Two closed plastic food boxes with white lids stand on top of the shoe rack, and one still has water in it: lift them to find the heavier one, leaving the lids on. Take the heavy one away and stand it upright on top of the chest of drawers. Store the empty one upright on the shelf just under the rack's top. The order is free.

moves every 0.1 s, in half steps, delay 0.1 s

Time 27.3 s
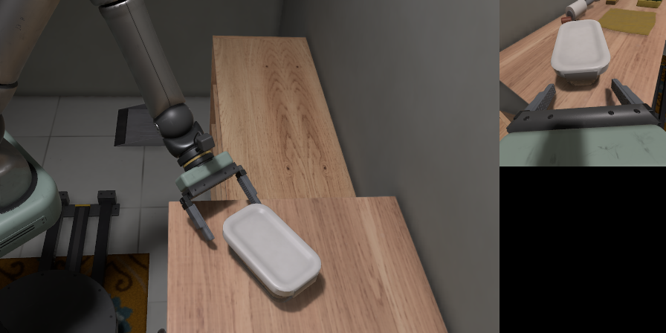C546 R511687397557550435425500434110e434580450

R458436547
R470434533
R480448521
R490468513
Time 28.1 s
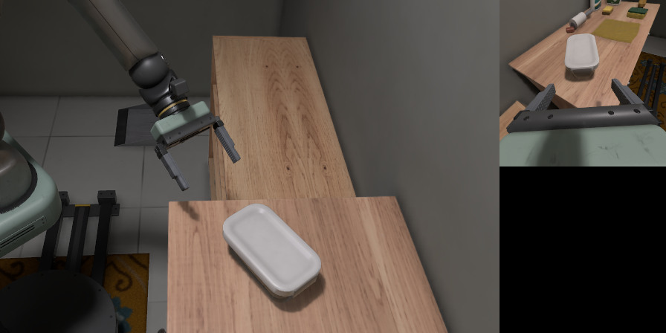C546 R500670409557550435425500434110e413568440

hold
hold
hold
hold
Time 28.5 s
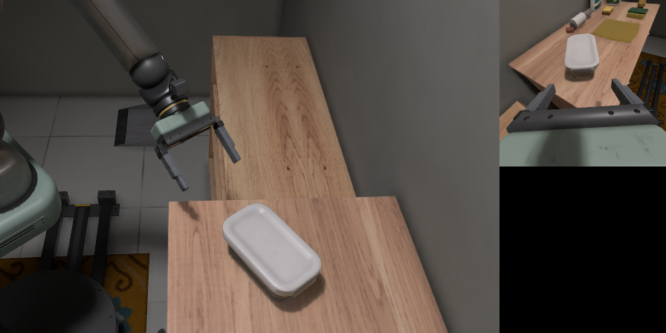C546 R500670409557550435425500434110e413568440

hold
hold
hold
hold
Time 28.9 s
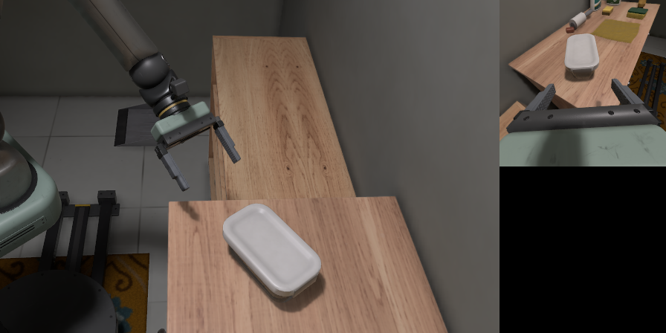C546 R500670409557550435425500434110e413568440

done
